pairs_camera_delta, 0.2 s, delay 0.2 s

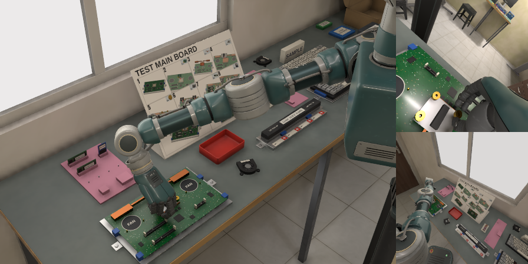R -99 209 1260, -5 75 66, 75 47 -47, 18, tips 15 29 124, 24 62 126, 6 62 125, -10 40 64, -21 39 58. Base. Camera 1802, 0 -78 -63

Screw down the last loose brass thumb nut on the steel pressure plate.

position x=-4 y=+0 z=+1 rotation rx=+0.7 ry=+7.4 rz=+6.3 grip=-10 thumb thumb_x=+0 thumb_y=+6 thumb_z=-1 index index_x=+0 index_y=-6 index_z=-1 middle middle_x=+0 middle_y=-5 middle_z=-1 ring ring_x=+0 ring_y=+0 ring_z=+2 little little_x=+0 little_y=+0 little_z=+2 | base forward=+0 left=+0 turn_left=+0.0
